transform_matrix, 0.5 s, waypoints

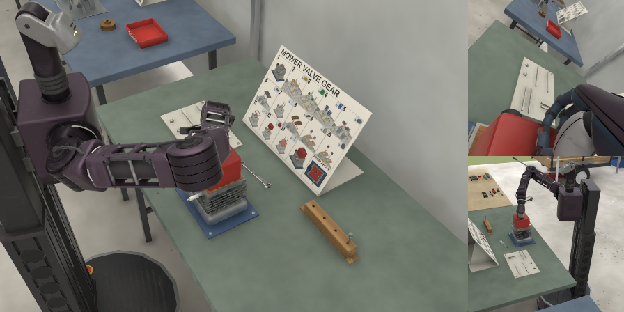R 397 -8 207, -1 0 -100, 12 99 0, 1, tips 15 29 89, 17 49 92, 5 37 57, -8 33 52, -17 33 47. Base. Camera 209 -927 1080, 20 68 -70, 96 -27 1
matrix: -0.992 0.123 -0.005 0.397 0.123 0.992 0.000 -0.008 0.005 0.000 -1.000 0.207; gripper: 0.001; thumb: 0.015 0.029 0.089; index: 0.017 0.049 0.092; middle: 0.005 0.037 0.057; ring: -0.008 0.033 0.052; little: -0.017 0.033 0.047
base: 0.000 0.000 0.000

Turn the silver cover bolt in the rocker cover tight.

matrix: -0.782 0.624 -0.002 0.396 0.624 0.782 -0.003 -0.010 0.000 -0.003 -1.000 0.207; gripper: 0.000; thumb: 0.016 0.035 0.086; index: 0.017 0.040 0.087; middle: 0.005 0.037 0.054; ring: -0.008 0.034 0.048; little: -0.017 0.034 0.043
